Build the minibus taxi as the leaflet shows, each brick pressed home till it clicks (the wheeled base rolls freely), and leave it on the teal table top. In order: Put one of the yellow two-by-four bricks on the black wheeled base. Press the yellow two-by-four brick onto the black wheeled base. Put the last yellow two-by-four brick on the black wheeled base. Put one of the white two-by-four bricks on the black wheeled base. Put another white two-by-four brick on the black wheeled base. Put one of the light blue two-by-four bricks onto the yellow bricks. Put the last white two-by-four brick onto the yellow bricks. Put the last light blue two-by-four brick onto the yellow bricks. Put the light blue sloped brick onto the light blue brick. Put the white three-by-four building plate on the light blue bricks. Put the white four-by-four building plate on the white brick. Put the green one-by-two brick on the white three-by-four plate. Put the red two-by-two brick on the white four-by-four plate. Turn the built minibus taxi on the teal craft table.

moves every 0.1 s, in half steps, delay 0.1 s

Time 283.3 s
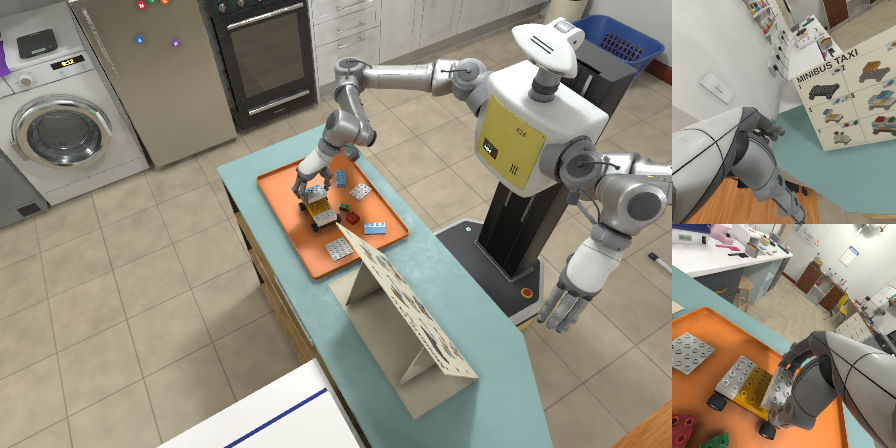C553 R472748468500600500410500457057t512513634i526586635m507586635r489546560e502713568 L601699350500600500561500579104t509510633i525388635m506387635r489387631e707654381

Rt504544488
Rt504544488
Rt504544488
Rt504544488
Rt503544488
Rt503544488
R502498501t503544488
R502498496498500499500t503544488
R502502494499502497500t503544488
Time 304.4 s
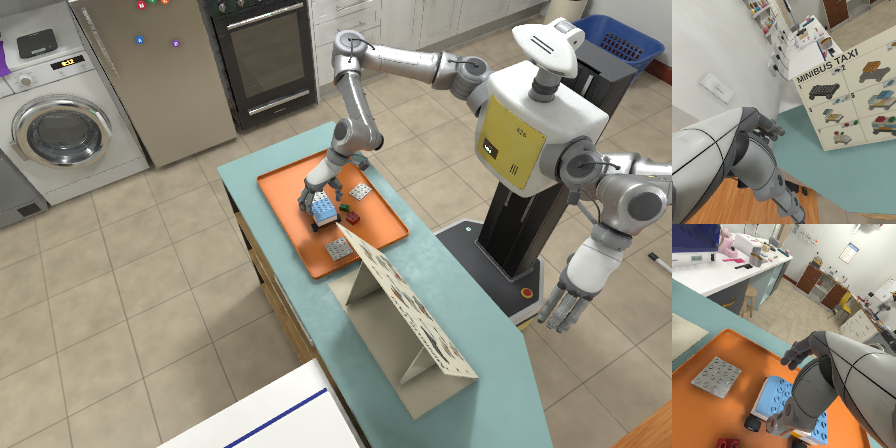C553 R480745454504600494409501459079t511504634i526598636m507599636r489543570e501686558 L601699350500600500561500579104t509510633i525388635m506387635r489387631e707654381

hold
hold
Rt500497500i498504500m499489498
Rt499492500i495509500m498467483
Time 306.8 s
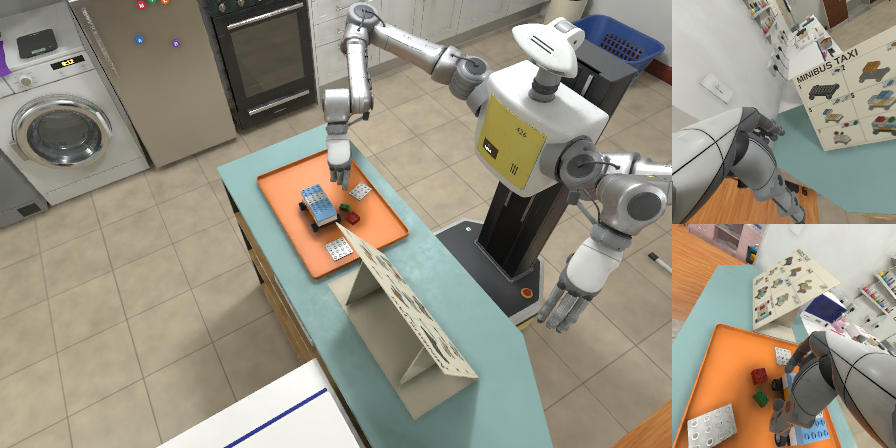C553 R497741475501600496509496400022t515524624i517576624m507547579r489544570e513680587 L601699351500600500561500579104t509510633i525388635m506387635r489387631e707654381

R531502534500442500500t500498499i500502500
R531504534500442500500
R532512533500442500500t501503499
R528524531502446501500t501510498i502490497m500500498r500500498
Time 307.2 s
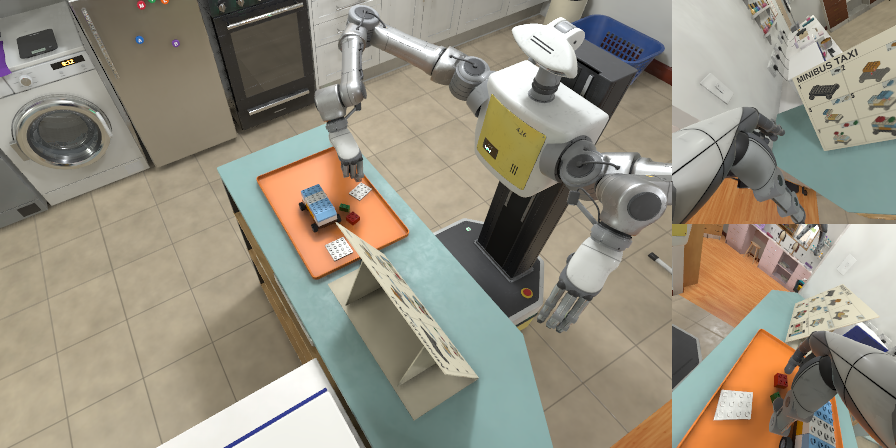C553 R503742483501600497548496413024t515522622i517578624m507547580r489544571e512683587 L601699351500600500561500579104t509510633i525388635m506387635r489387631e707654381

R525550528503452499500t500502500i500499500m500501500r499500500e485526483
R521572524503462499500i500502500m500500501r500500501
R512570513503478499500i499505501m500500501r500500501
R504552506
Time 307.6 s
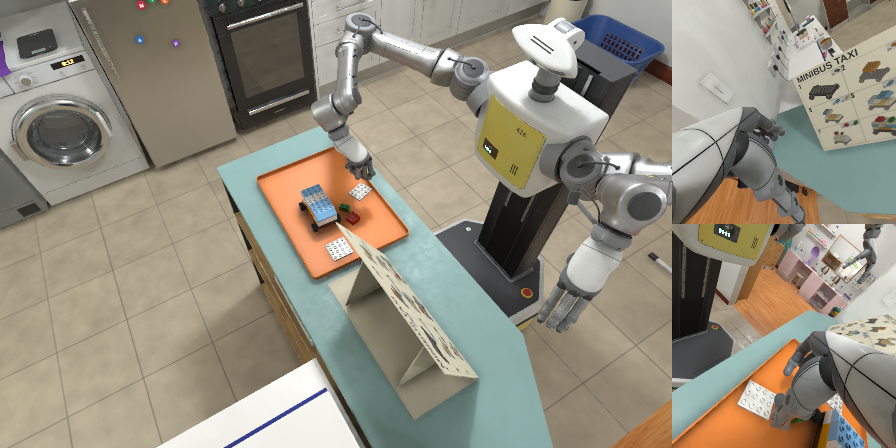C553 R507754488502600498573497432020t516525622i518576623m507547581r489543572e509690585 L601699350500600500561500579104t509510633i525388635m506387635r489387631e707654381

R503528503
hold
hold
hold
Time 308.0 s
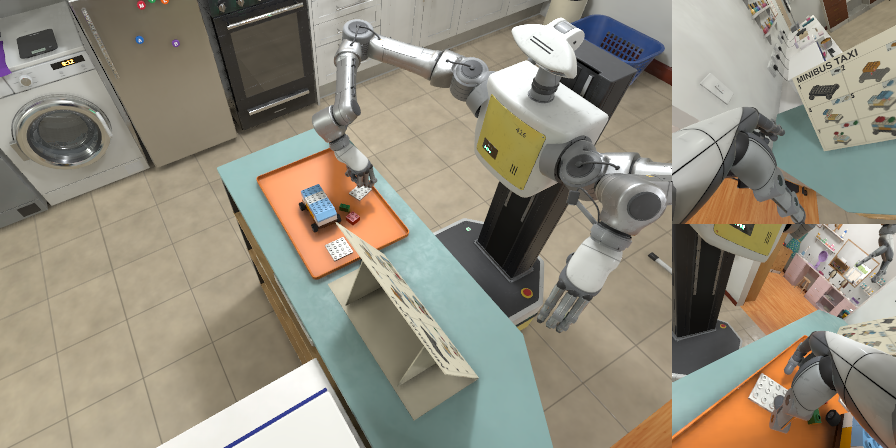C553 R508759488502600499574497433021t515524622i517577623m507547580r489544571e509691585 L601699351500600500561500579104t509510633i525388635m506387635r489387631e707654381

R502514501
R502528501
R501532503
R501528503
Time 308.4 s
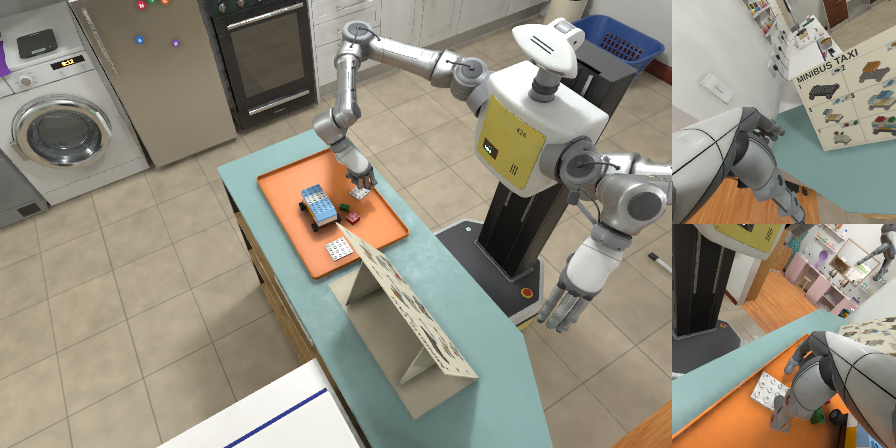C553 R508763488502600499574497433021t515524622i517577623m507547580r489544571e508694584 L601699351500600500561500579104t509510633i525388635m506387635r489387631e707654381

R502524501
R502518501
R501510503
R501504503
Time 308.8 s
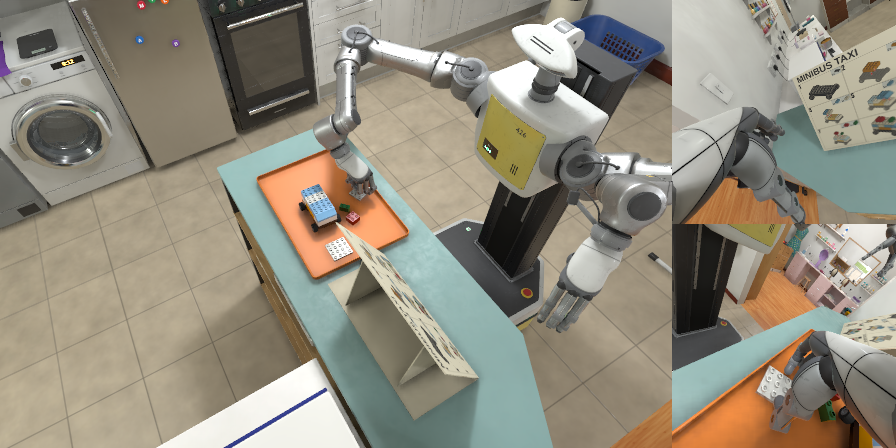C553 R508768488502600499574497433021t515524622i517577623m507547580r489544571e508696584 L601699351500600500561500579104t509510633i525388635m506387635r489387631e707654381

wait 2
Rt500504500i500497500
R502502501t501505500i500496500
Rt501505500i501496500e499496497
Rt500500501i500500501
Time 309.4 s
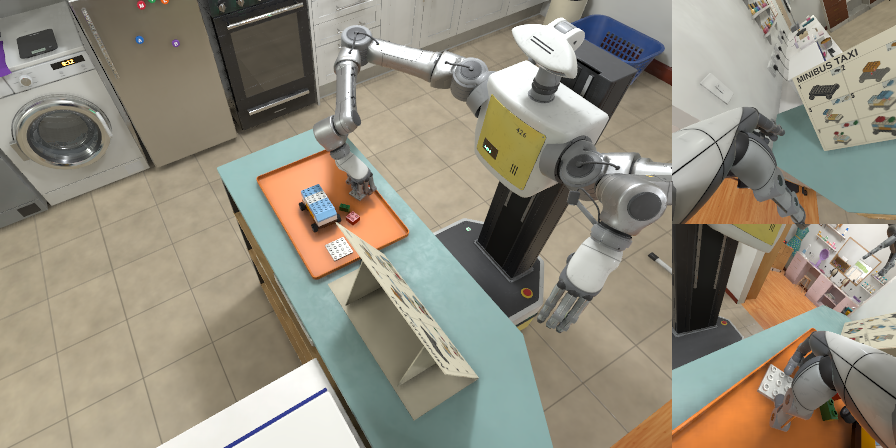C553 R508768488502600499574498433018t516527622i517574623m507547580r489544571e508696584 L601699351500600500561500579104t509510633i525388635m506387635r489387631e707654381

Rt500503499i500498499m500500499r500500499
Rt500505499i500495498m500500496r500500497
Rt500505499r500500497
R502500501i501495499m500500497r500500497
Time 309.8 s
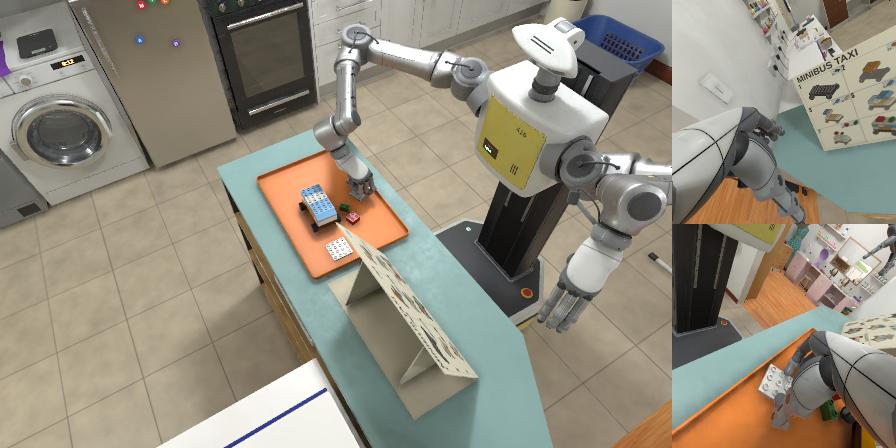C553 R508768488502600499574498433017t516527622i517574623m507547578r489544569e508695584 L601699351500600500561500579104t509510633i525388635m506387635r489387631e707654381

R502494501m500500497r500500497
R502484501m500500497r500500497
R498462499t500504499i500496499m500500497r500500497
R495440496500502500500t500504499m500500497r500501497
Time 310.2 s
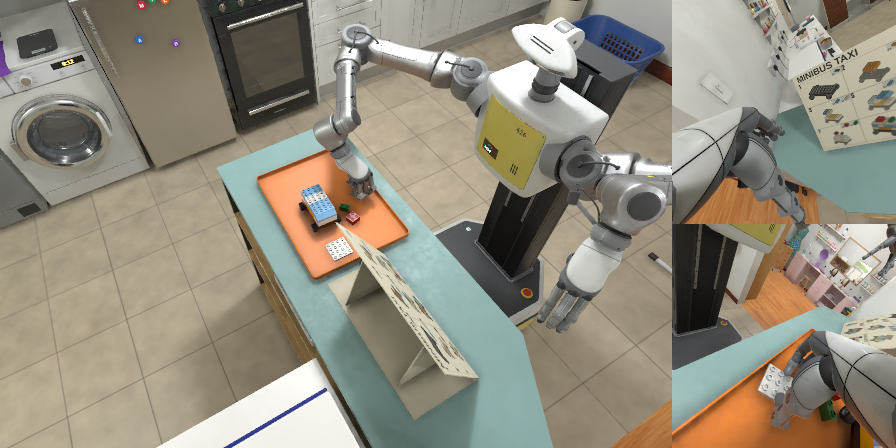C553 R508766488502600499574498433017t516528622i518574623m507547574r489544566e508694584 L601699351500600500561500579104t509510633i525388635m506387635r489387631e707654381

R480424481500508500500
R462420465500514500500i500497499m500501498r500501499e493470475
R445436449500520500500t500503499m500501500e485474457
R433454438500524500500i500498499m500500501r500500501e479490446
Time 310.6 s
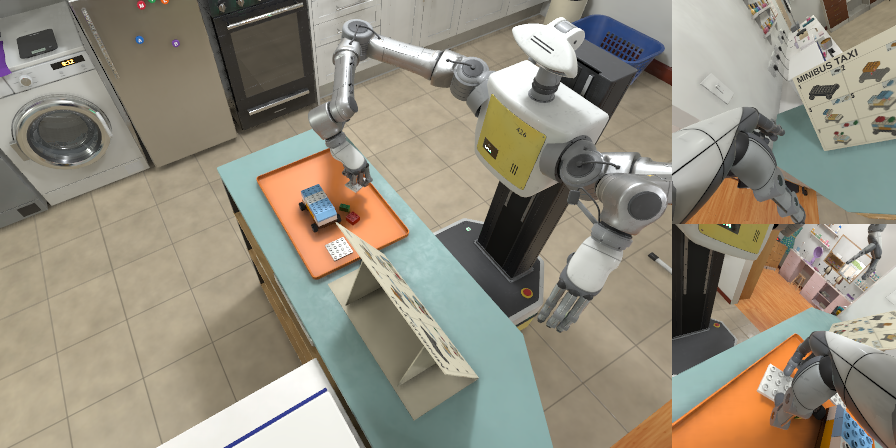C553 R501751483502600498569498427017t516528622i517574624m507548571r489545563e507688579 L601699351500600500561500579104t509510633i525388635m506387635r489387631e707654381

R424466432500526500500e478496439
R422472431497528501500i500497499e479494435
R428482434499526502500t500504500i501496499
R437492442499524502500i501495499m500500499r500501499
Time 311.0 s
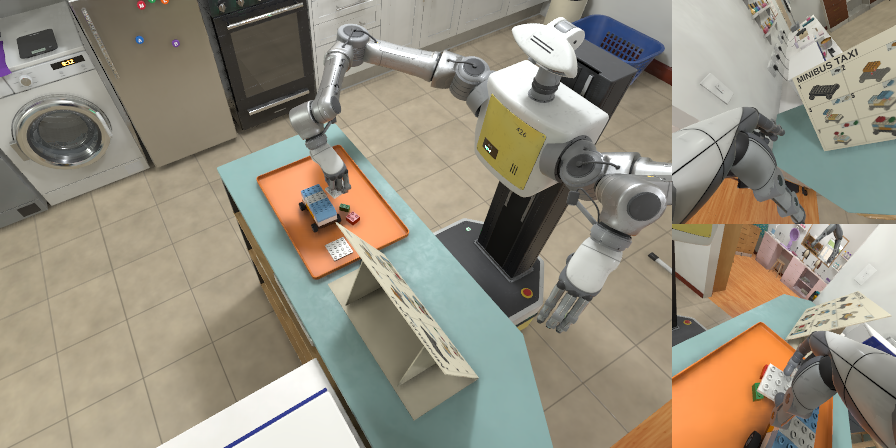C553 R485744468502600498553497415017t516528622i517574623m507547572r489545564e503687565 L601699350500600500561500579104t509510633i525388635m506387635r489387631e707654381

R456508460498518504500t500505499
R476520479498510504500m500501498r500501498
R492516494
hold
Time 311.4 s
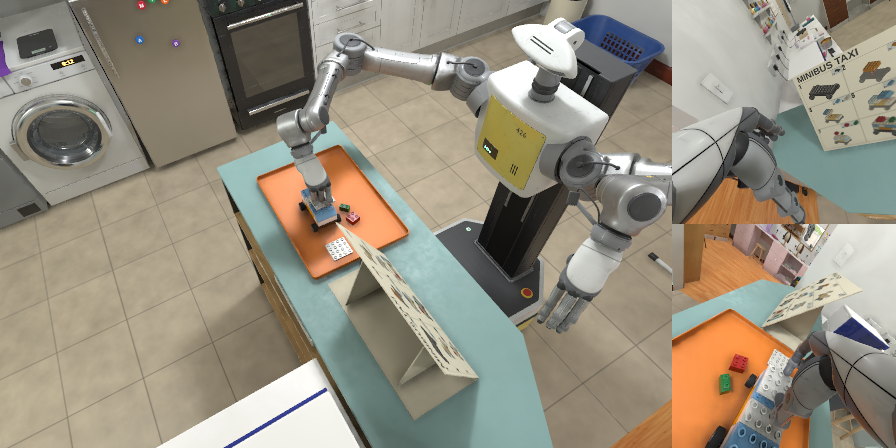C553 R477746460502600498544498410017t516528622i518574624m507548571r489546563e501689560 L601699350500600500561500579104t509510633i525388635m506387635r489387631e707654381

hold
hold
R498500504500504500500
R498500506501508498500
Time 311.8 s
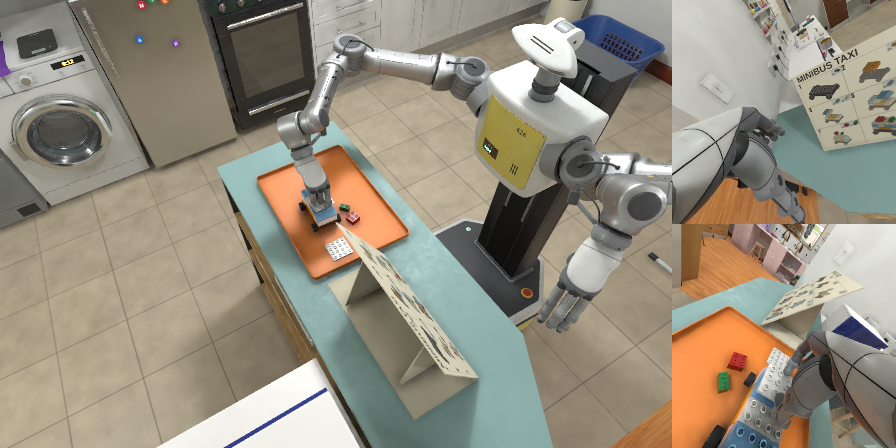C553 R477746460501600498544498410017t516528622i518574624m507548570r489546562e501689560 L601699350500600500561500579104t509510633i525388635m506387635r489387631e707654381

R500508504
R501514503
R502514501
R502510501
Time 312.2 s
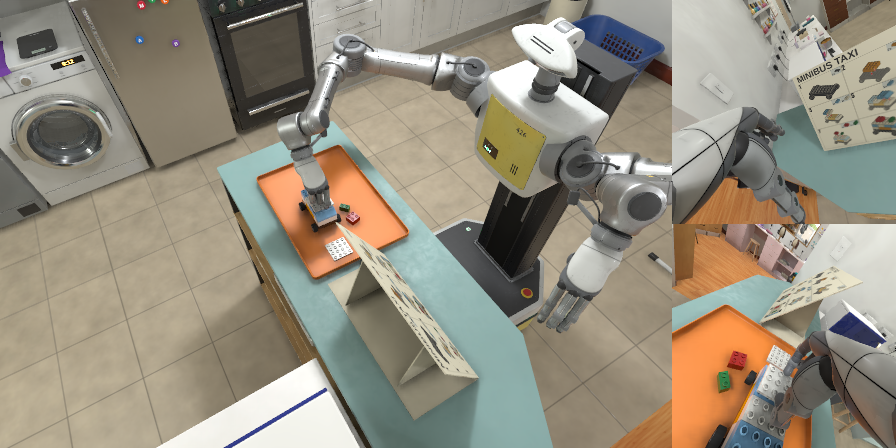C553 R476749460502600498541498409017t516528622i518574624m507548570r489546562e501690560 L601699350500600500561500579104t509510633i525388635m506387635r489387631e707654381

R501506503
R499504502
R499516502
R501532503e498510495
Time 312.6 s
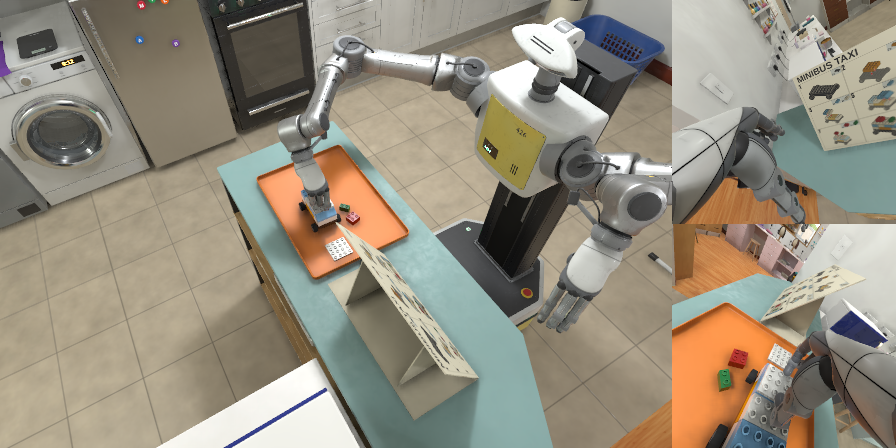C553 R477750460502600498541497409017t516528622i518574624m507548570r489546562e501691560 L601699351500600500561500579104t509510633i525388635m506387635r489387631e707654381

R500546504
R500558504
R498556506
R499548508
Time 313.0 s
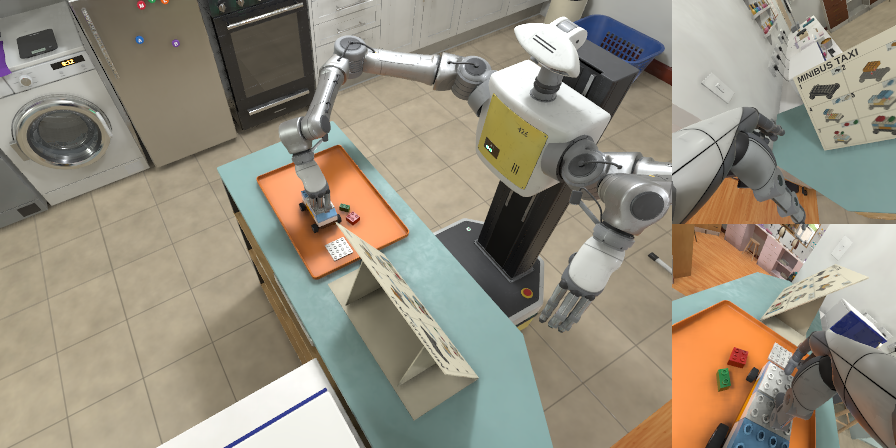C553 R477752459501600497541497409018t516528619i518575621m507548570r489546562e500692559 L602699351500600500561500579104t509510633i525388635m506387635r489387631e706654381

R499524508
R496504500500500500500 L493500501
hold
hold
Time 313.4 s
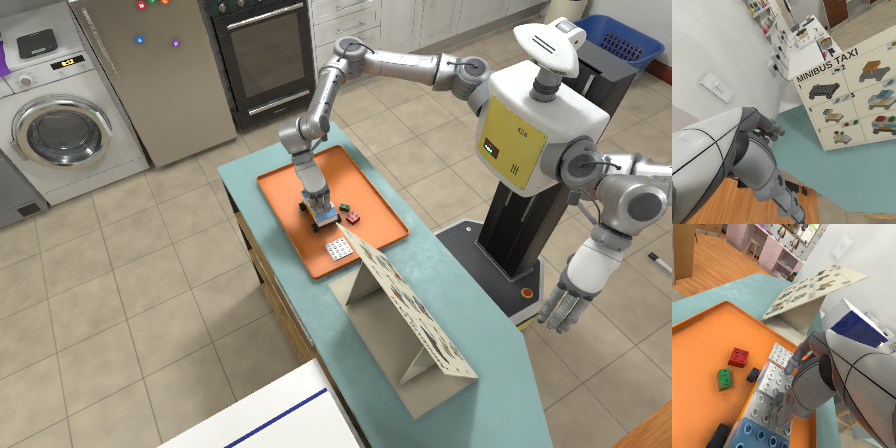C553 R476751459502600497541497409017t516528621i518574623m507548570r489546562e501692560 L601700350500600500561500579104t509510633i525388635m506387635r489387631e706655381

hold
hold
hold
hold
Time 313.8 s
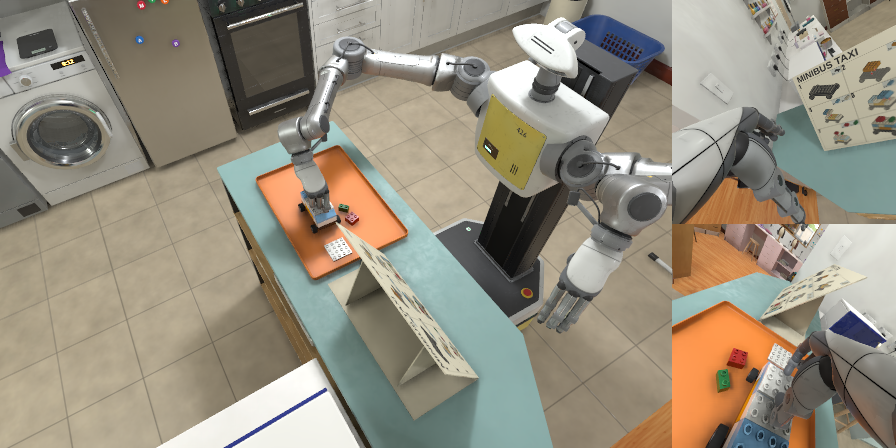C553 R476751459501600497541497409017t516528621i518574623m507548570r489546562e501692560 L601699350500600500561500579104t509510633i525388635m506387635r489387631e707654381

R500506504 L501498503
hold
hold
Rt500504500i500496499
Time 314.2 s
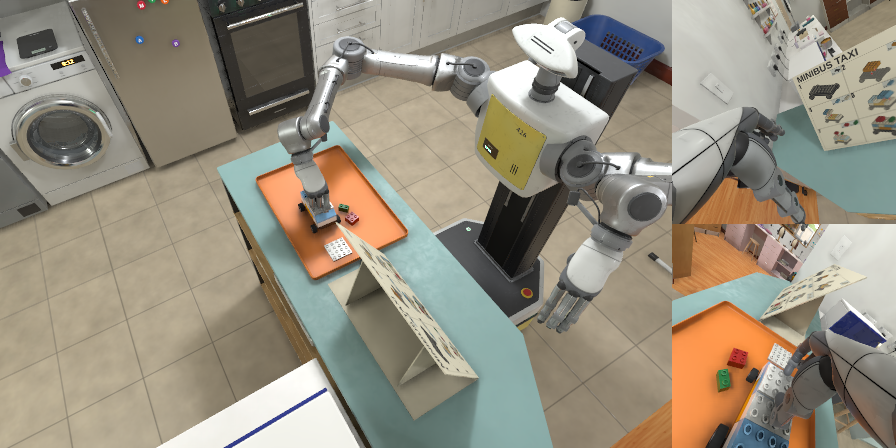C553 R476751459501600497541497409017t516528621i518574623m507548570r489546562e501692560 L601699350500600500561500579104t509510633i525388635m506387635r489387631e707654381

R501504503t500501500i500499500
Rt500499500i500501500
hold
R501502503t500498500i500502500
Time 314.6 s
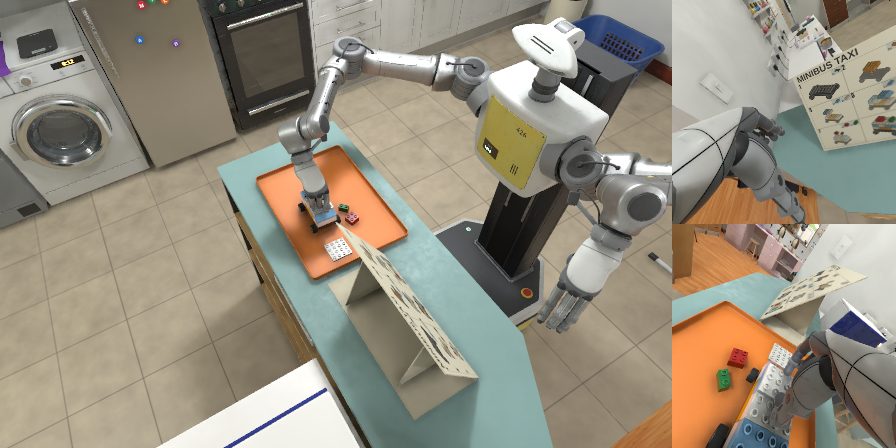C553 R476751459501600497541497409017t516528621i518574623m507548570r489546562e501692560 L601699350500600500561500579104t509510633i525388635m506387635r489387631e707654381

R501500503
R501496503t499495501i499505501
R502488501t498490501i498510501m500499503r500499503
R508472486t497486503i498514503m500499506r500499505
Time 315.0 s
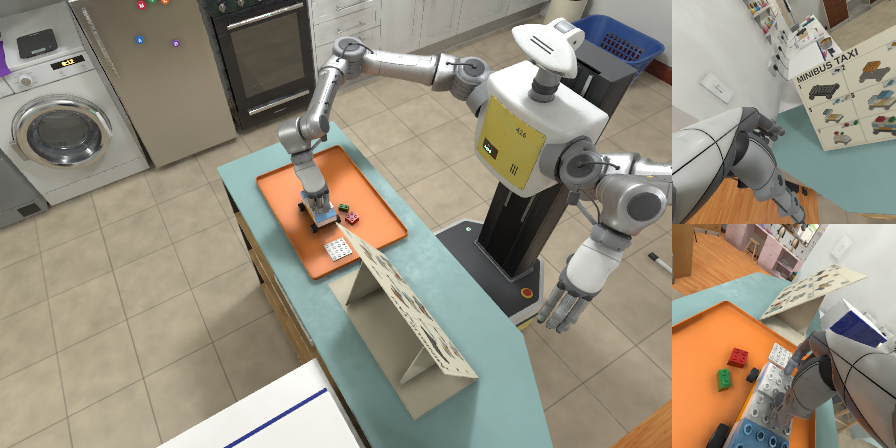C553 R476750459501600497541497409017t516528621i518574622m507548571r489546563e501691560 L601699350500600500561500579104t509510633i525388635m506387635r489387631e707654381

R517458468500498500500t497484503i498516504m500499507r500499506e499476471
R531462441500496500500t498490502i500504501m500500506r500499505
R541478415500494500500t499495501i500498500m500500504r500499504
R546500404500494500500
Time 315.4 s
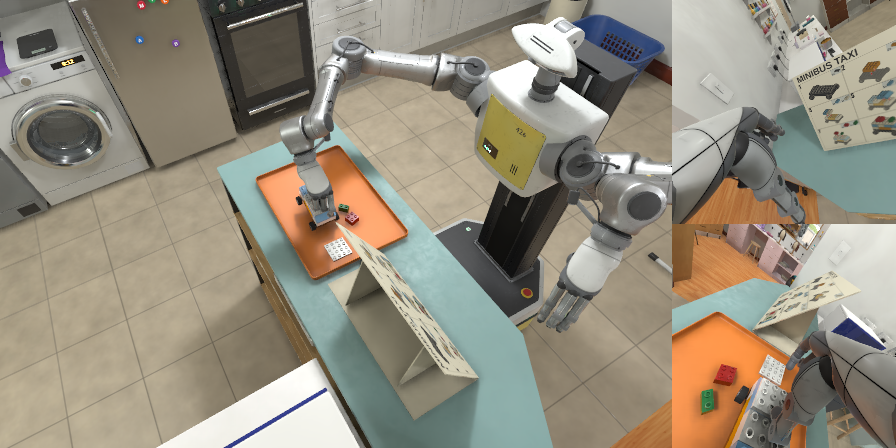C553 R482744447502600497543497410041t513510625i516587625m507547579r489544570e500688550 L601699351500600500561500579104t509510633i525388635m506387635r489387631e707654381

R544520408502494501500t500501500i500497500e496506414
R534550434t500502500m500500501
R520570461499498502500t501505499
R510572487t501505500
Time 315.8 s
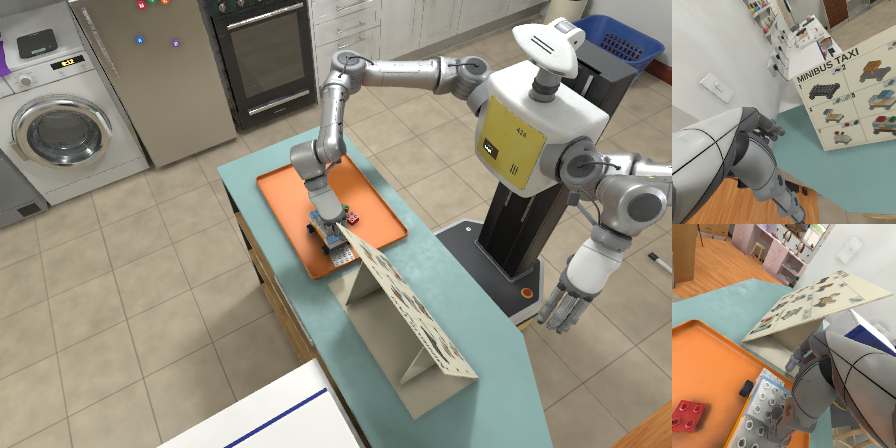C553 R489750432501600499546499411036t514513622i516584625m507547580r489544571e499691536 L602699350500600500561500579104t509510633i525388635m506387635r489387631e707654381

R504576500t500504502
R504578502t500506503
R493506497501500498500t501508504i500500499
R493504497499500497500t501511505
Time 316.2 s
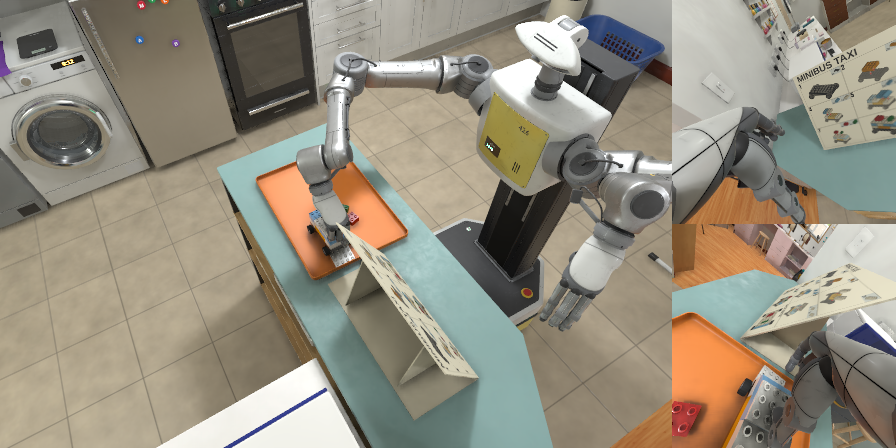C553 R489751431495600504546506411036t514513622i516584625m507547580r489544571e500689533 L602699351500600500561500579104t509510633i525388635m506387635r489387631e706654381

Rt501510504
Rt500505502
R503512508
hold
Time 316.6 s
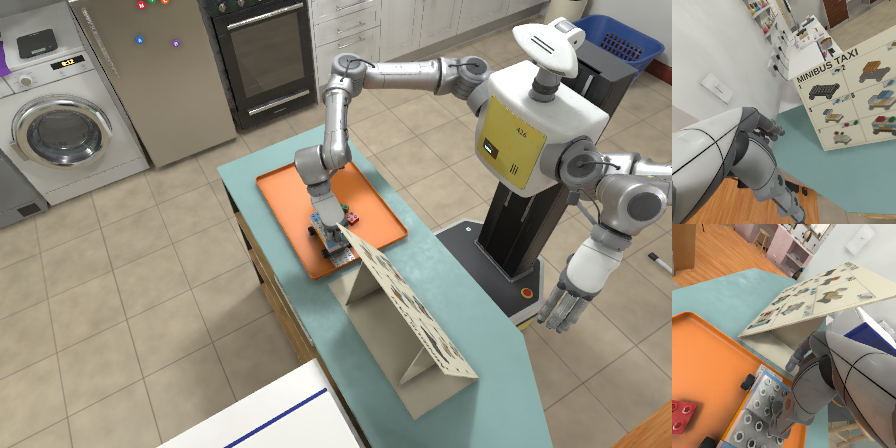C553 R488750430495600502546504411031t514519624i516584624m507547580r489544571e500690533 L601699351500600500561500579104t509510633i525388635m506387635r489387631e707654381

R502512505
R502510505
R500508506
R500506506
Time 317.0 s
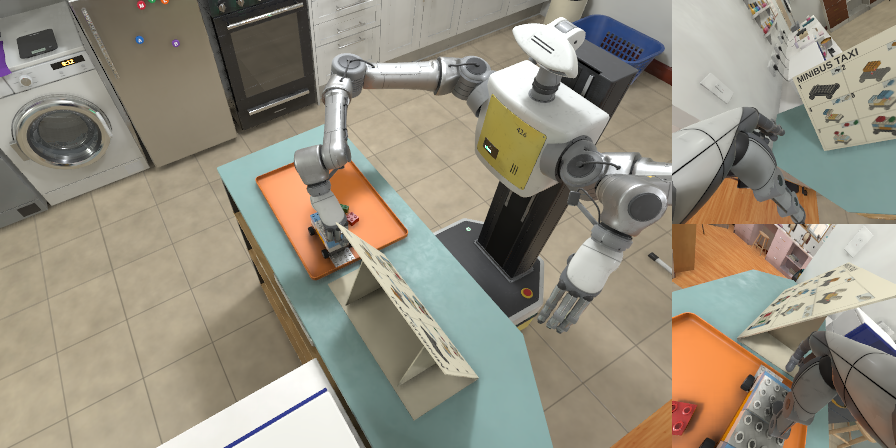C553 R488750430496600501546503411031t514519624i516584624m507547580r489544571e500690534 L601699350500600500561500579104t509510633i525388635m506387635r489387631e707654381

Rt500502500
R497508512
R493510521t500501500
R490510530e498502521
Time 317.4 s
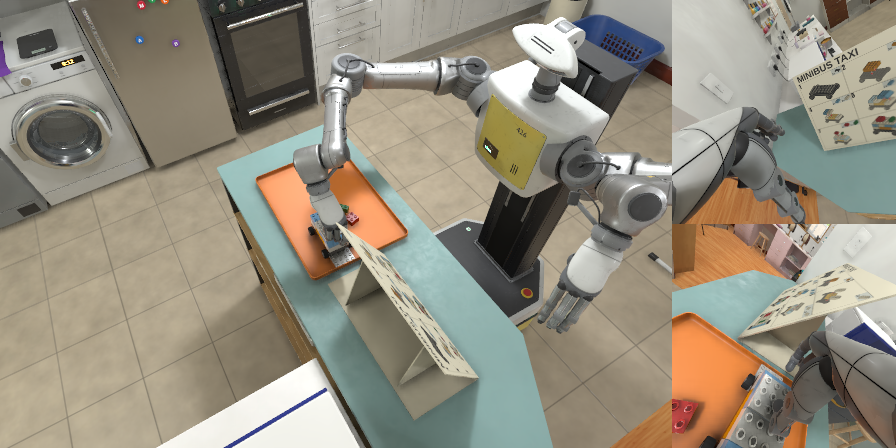C553 R487750431496600501546503411028t515522623i516584624m507547580r489544571e499690535 L601699350500600500561500579104t509510633i525388635m506387635r489387631e707654381

R484510539t499497501
R482510544t499496501 L500498504
R477510551t499496501
R476512553t499496501
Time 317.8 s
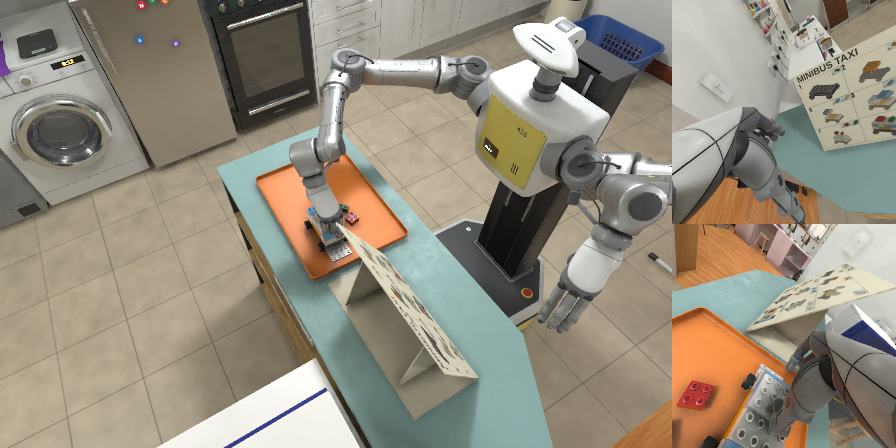C553 R483750439496600501546502411029t515520623i516584624m507547580r489544571e499690542 L601699351500600500561500579104t509510633i525388635m506387635r489387631e707654381

R475512555t499496501
R478512554
R479512552t499496502e502504533
R481512546
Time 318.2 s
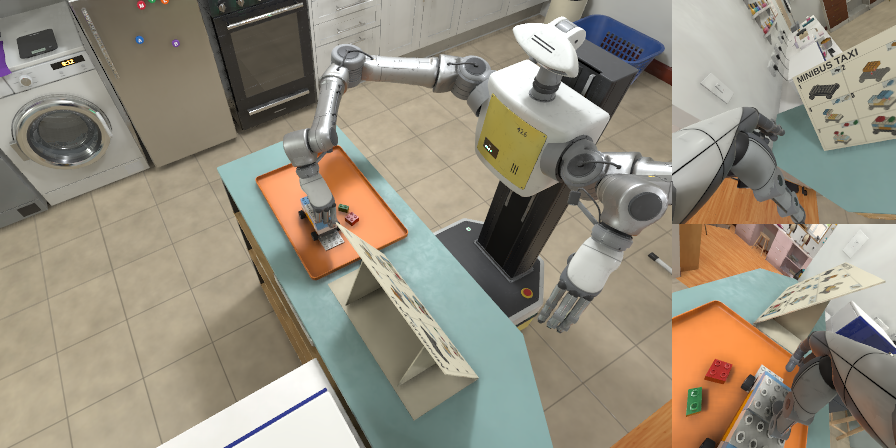C553 R478750449496600501546503411032t514518623i516584624m507547580r489544571e499690549 L601699351500600500561500579104t509510633i525388635m506387635r489387631e707654381

R484512539
R487512531
R491512522
R494510515
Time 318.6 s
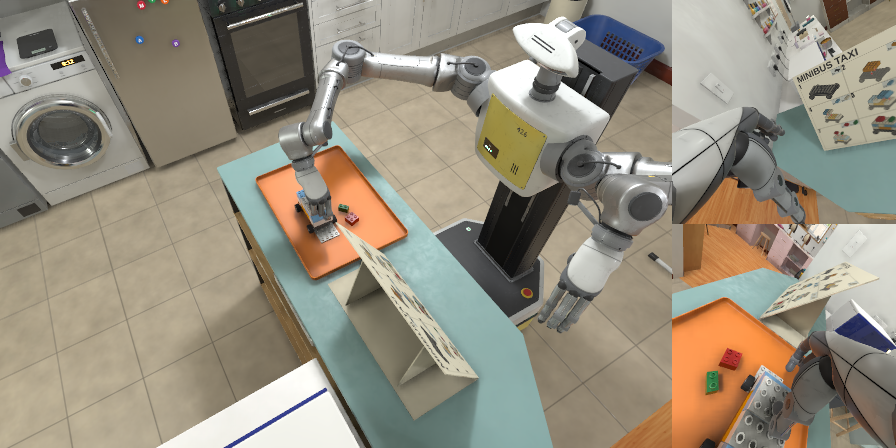C553 R476750454496600501546503411032t514518623i516584624m507547580r489544571e500690553 L602699351500600500561500579104t509510633i525388635m506387635r489387631e707654381

R498506510
R499500508
R499492508
R500480506
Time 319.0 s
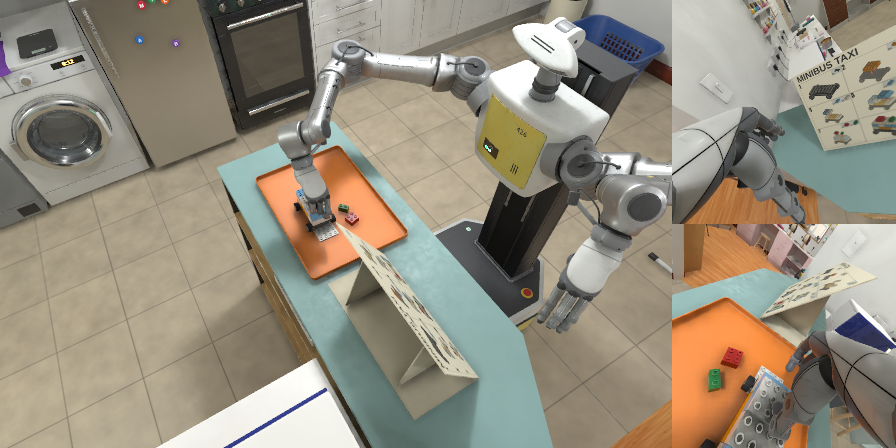C553 R475750455497600501546503411034t514516624i516584624m507547580r489544571e500690554 L601699350500600500561500579104t509510633i525388635m506387635r489387631e707654381

R502474505t500500501
Rt500502499
hold
hold
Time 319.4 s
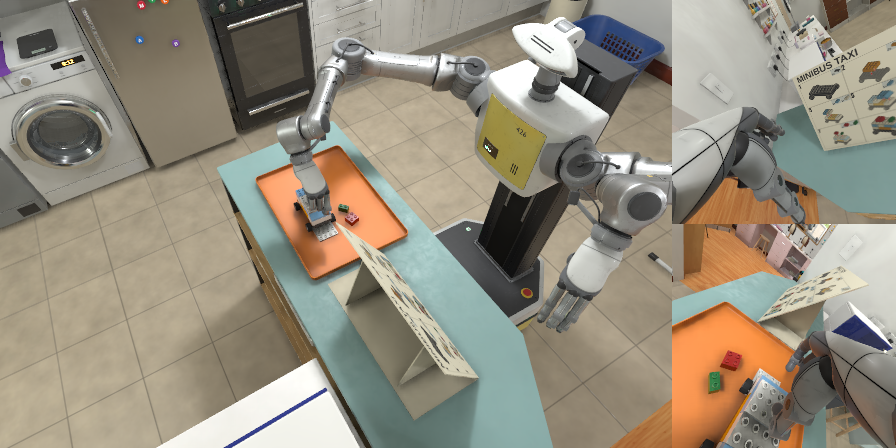C553 R476746455497600501546502411032t514517624i516584624m507547580r489544571e500689554 L601699351500600500561500579104t509510633i525388635m506387635r489387631e707654382

hold
R501498503
hold
R500498504
R500498504
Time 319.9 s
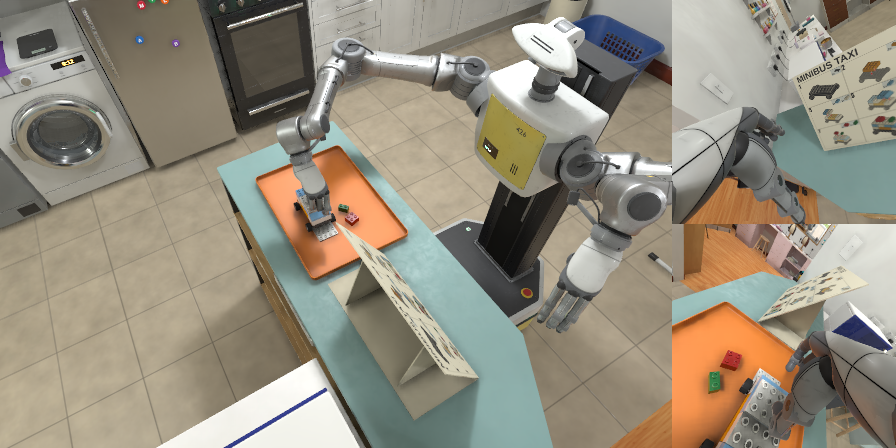C553 R475746455497600501546502411032t514517624i516584624m507547580r489544571e500689554 L601699351500600500561500579104t509510633i525388635m506387635r489387631e707654382

hold
hold
R500494506498522499500t499497503i500503503
R497490512498544499500t498494506i500506507e510470534
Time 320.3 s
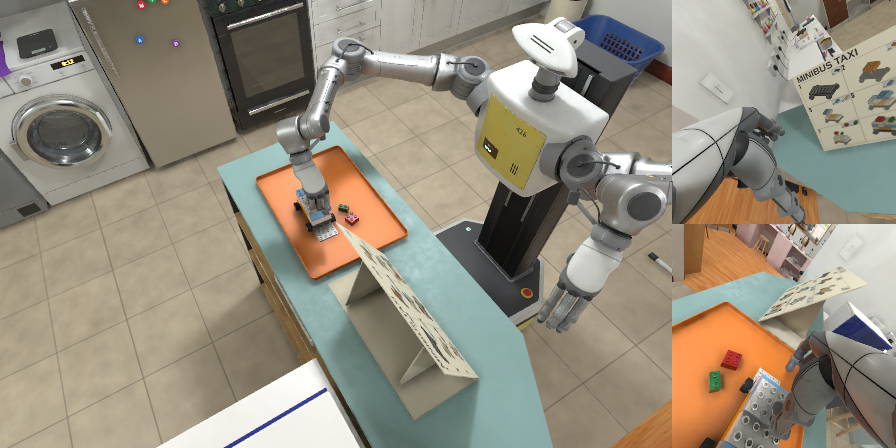C553 R475746455497600501544502410032t514517624i516584624m507547580r489544571e500688556 L601699350500600500561500579104t509510633i525388635m506387635r489387631e707654382

R497488514498552499500t498491509i500509510e513464538
R495490513497554501500t498491507i500509507
R495494513497554501500t498492504i500506504
R495494513498554499500t499496501
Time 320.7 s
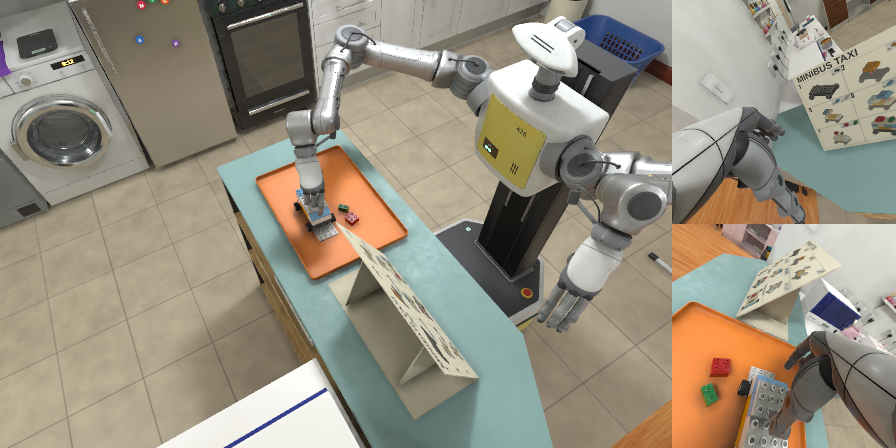C553 R474744458498600501507501400049t511507633i516596635m507547580r489544571e503681564 L601699351500600500561500579104t509510633i525388635m506387635r489387631e707653382

R495496511498554499500t500499500
R495496511497554501500
R497496512497552501500
R497498512498552499500
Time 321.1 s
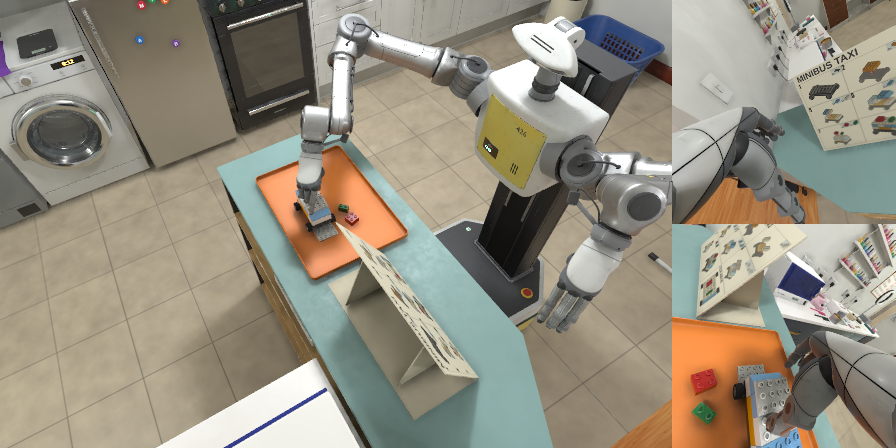C553 R473744460498600500467500406052t511505634i516597636m507547580r489544571e505677568 L601699351500600500561500579104t509510633i525388635m506387635r489387631e707653381

R495498513498554499500
R495498513498554499500e499500493
R495498511500554500500
R496498509500554500500
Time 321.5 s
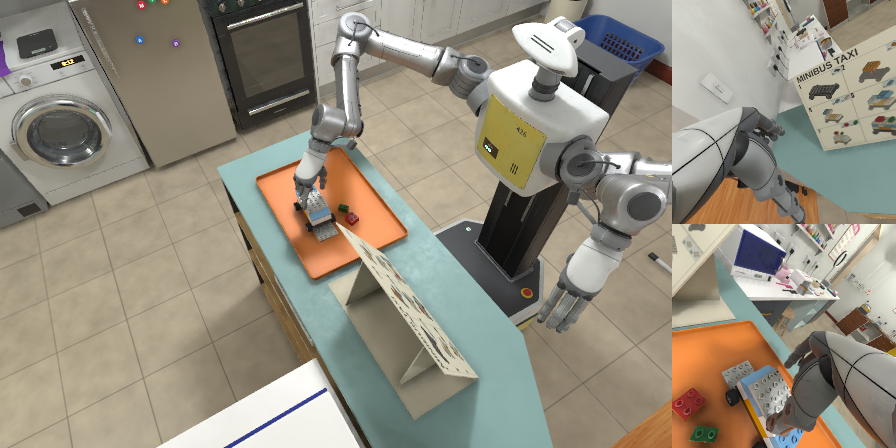C553 R471743462499600500433499426052t511505634i516597636m507547580r489544571e505677568 L601699351500600500561500579104t509510633i525388635m506387635r489387631e707654381

R495498511500554500500
R495502511500550500500
R499516508500530500500
R500532504
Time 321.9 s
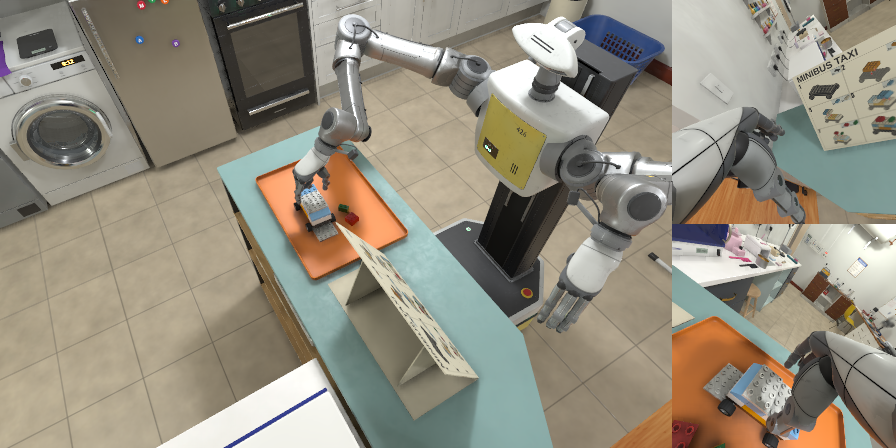C553 R470744464499600499411499455052t511505634i516597636m507547580r489544571e504679564 L601699351500600500561500579104t509510633i525388635m506387635r489387631e707654381

R501538503
R502532501e495514491
R502524501
R501514503500500500500
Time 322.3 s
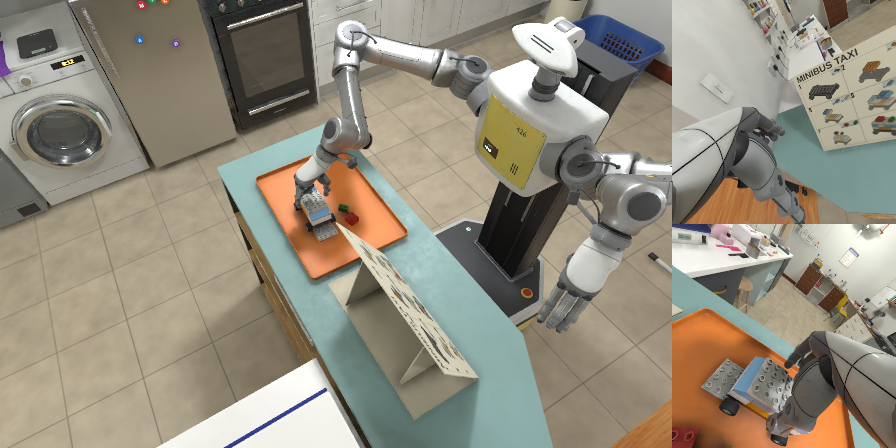C553 R470751464500600500410499456052t511505634i516597636m507547580r489544571e503682563 L601699351500600500561500579104t509510633i525388635m506387635r489387631e707654381

R501508503
hold
R501498503
hold
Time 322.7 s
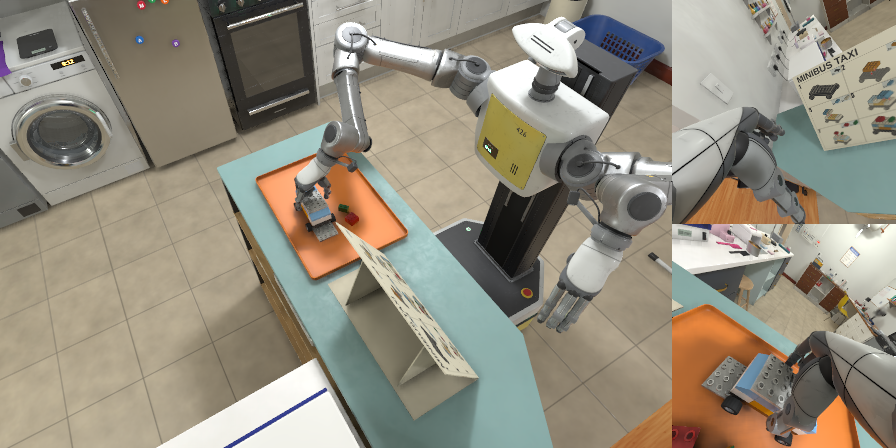C553 R470753464500600500410500456052t511505634i516597636m507547580r489544571e503683563 L601699351500600500561500579104t509510633i525388635m506387635r489387631e707654381

Rt500502500i500501499
Rt501505498i500498500
R501498503500502500500t501505497i500497499
Rt501505496i500495498
Rt501505495i500496497
Rt501505495i500495495
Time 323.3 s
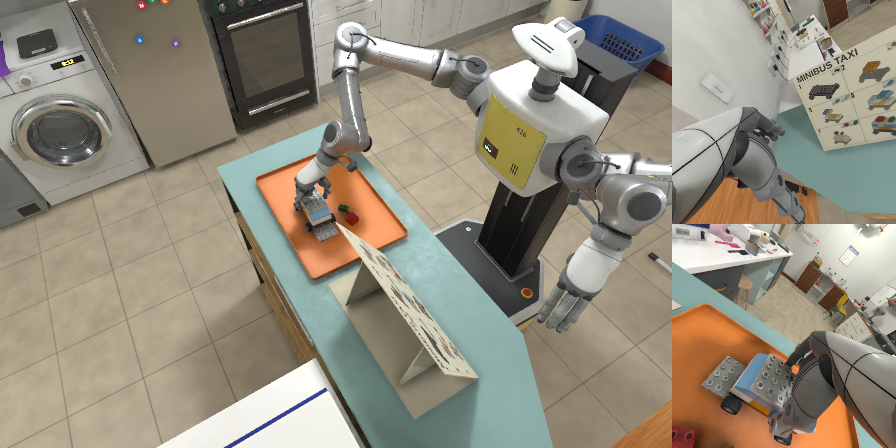C553 R470753464500600500410500457043t512511630i516593634m507547580r489544571e503683563 L601699351500600500561500579104t509510633i525388635m506387635r489387631e707654381

Rt500502499i500496495
Ri501498499
Rt500509500i501490502m500500498r500500499
R502492501t501519496i502481500m500500496r500500497
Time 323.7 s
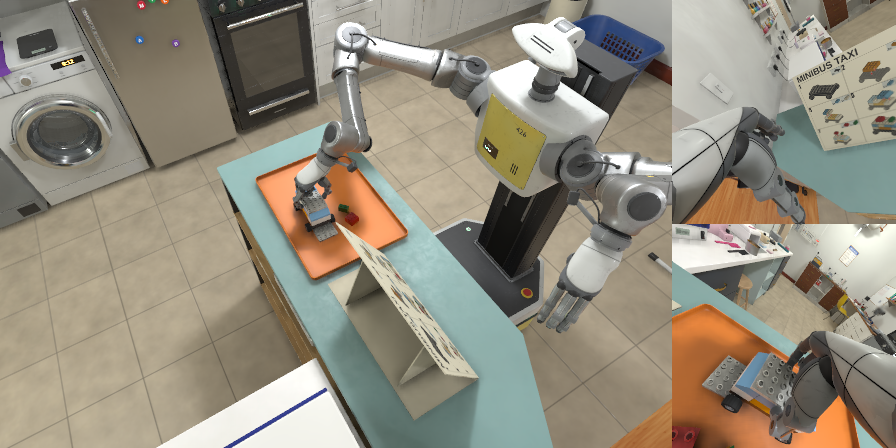C553 R470753464500600500410500457040t513513628i516591630m507547580r489544571e503683563 L601699351500600500561500579104t509510633i525388635m506387635r489387631e707654381

R502488501t502526494i503474497
R501484503t502525494i503474495m500500497r500500497
R501482503t501523495i502474495m500500497r500500497
Rt502522495m500500497r500500497
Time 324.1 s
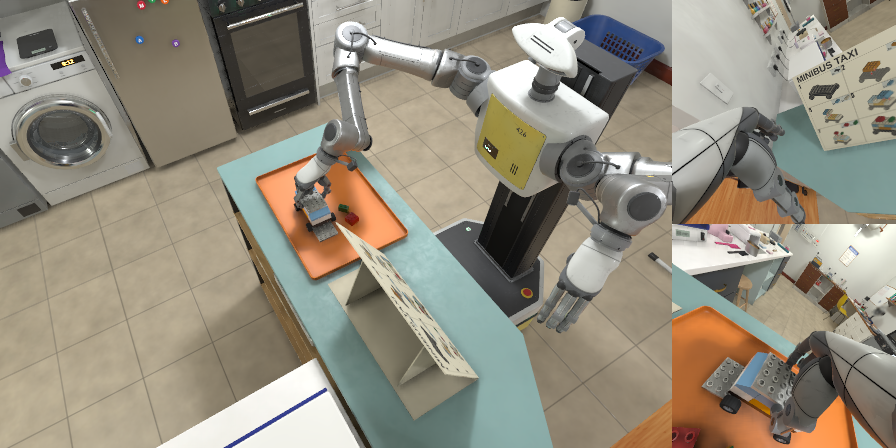C553 R470751464500600500410500457036t514516628i517590632m507547576r489544567e503681563 L601699351500600500561500579104t509510633i525388635m506387635r489387631e707654381

R501492503t502522494m500500497r500501497
Rt501523494m500500497r500501497
Rt501522494m500500497r500501497
R502498501t501522494m500500497r500501497
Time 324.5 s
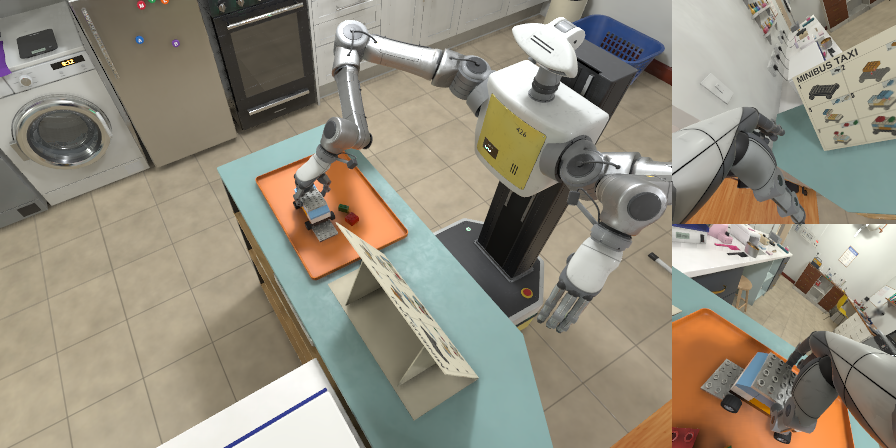C553 R470750464500600500410500457036t514517629i516590632m507547572r489545563e503681564 L601699351500600500561500579104t509510633i525388635m506387635r489387631e707654381

Rt501522493m500500497
R497498512t501522493m500501498r500501498
R492498525t501521493m500501498r500501499
R486500540501500503500t501521494m500501499
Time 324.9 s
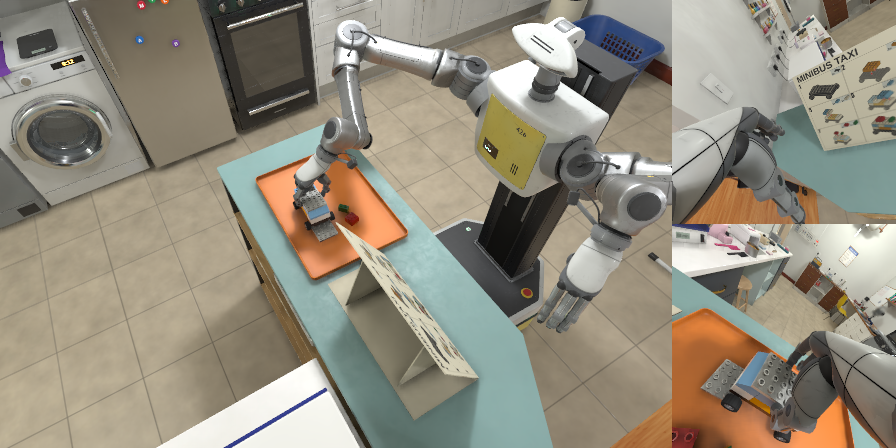C553 R470750465500600500410500457035t514518629i516591632m507548568r489546560e504681565 L601699350500600500561500579104t509510633i525388635m506387635r489387631e707654381

R479500550503500503500t501520494
R477500555505500504500t501520494e512498539
R480500554502500505500t501520493e513496536
R485506541503500503500t501520493e509498525
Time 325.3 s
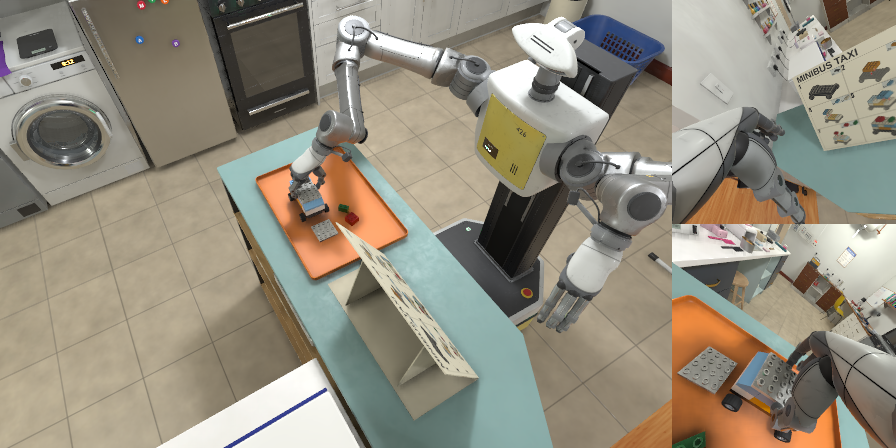C553 R465750476497600502410498457036t514518629i516591632m507548568r489546560e506681574 L601699351500600500561500579104t509510633i525388635m506387635r489387631e707654382

R491514527t501520493
R495512513t501520493
R500508504499500502500t501520493
R502502501t501520493
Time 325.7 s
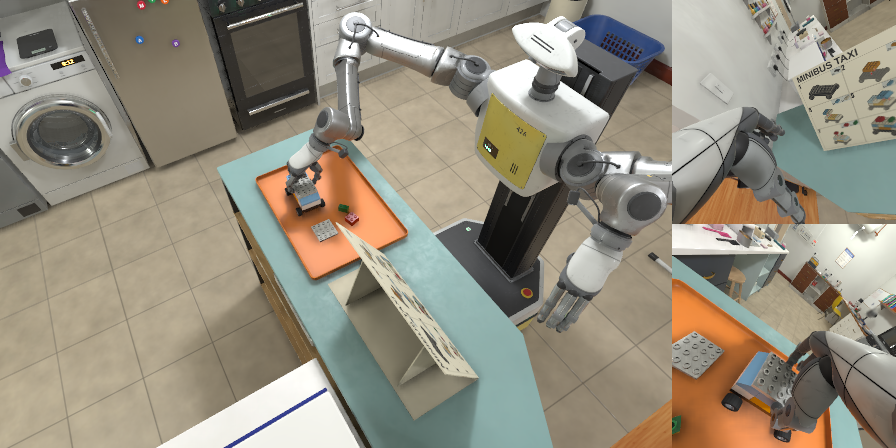C553 R463753481496600503410498457035t514519629i516591632m507548568r489546560e507682576 L601699351500600500561500579104t509510633i525388635m506387635r489387631e707653381

Rt501520493
Rt501519494
Rt501519494
Rt500518496i502474496
Rt500508498i501488499
Rt500501500i500500501
Rt500500501i500501501
